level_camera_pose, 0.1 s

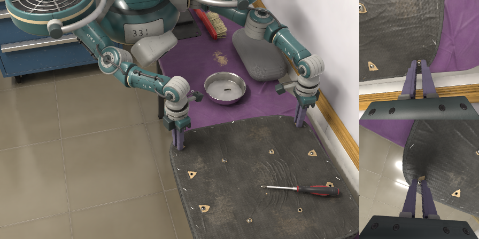R 4 1087 861, 3 100 -4, 58 -5 -81, 10. L 392 1087 958, 4 100 -3, -18 4 98, 10. Camera 1170, 1 75 66, 100 -1 0
R501772465503600496558495419010 L598772490504600497482504598010

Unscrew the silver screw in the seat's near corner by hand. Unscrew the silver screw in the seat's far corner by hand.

R501772466504600496593495463000 L598772490504600496433506574000
